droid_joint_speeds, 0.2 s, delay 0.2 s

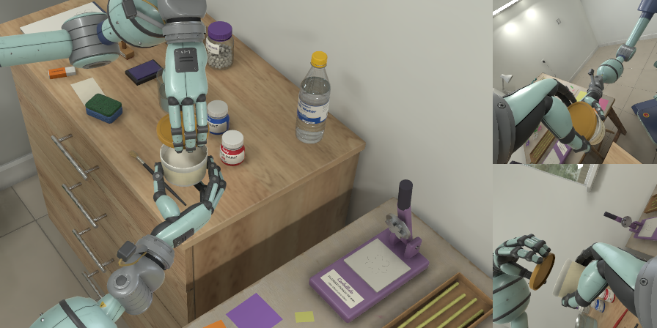R joints 37 3 -47 84 -65 20 -160, 538 201 213, -29 91 31, 95 30 0, 66, tips 15 8 125, 21 90 125, 3 90 125, -11 48 116. L joints 69 41 -31 95 96 -99 -25, 533 211 292, 1 -6 -100, -28 96 -6, 79, tips 15 6 124, 21 -87 125, 4 -89 125, -13 -83 121. Torso joints 372. Camera 722 -600 1061, -7 70 -71, 99 13 3

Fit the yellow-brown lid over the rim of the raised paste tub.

[0.00, 0.00, 0.00, 0.00, 0.00, 0.00, 0.00, 0.46, 0.000, 0.000, 0.000, 0.000, 0.000, 0.000, 0.000, 0.000, 0.000, 0.000, 0.000, 0.000, 0.01, -0.08, -0.17, 0.00, -0.16, -0.06, 0.03, 0.33, 0.000, 0.000, 0.000, 0.000, 0.000, 0.000, 0.000, 0.000, 0.000, 0.000, 0.000, 0.000, 0.000]
